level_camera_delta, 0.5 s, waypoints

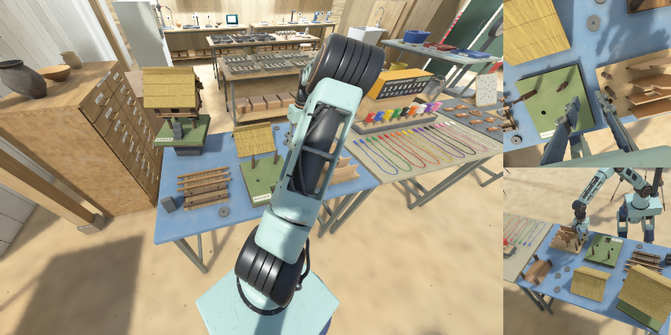R 204 498 635, 1 100 0, 96 -1 27, 36. Base. Head -39 47. Camera 652, 0 73 69, 100 0 0

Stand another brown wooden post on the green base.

R576514490500500501500
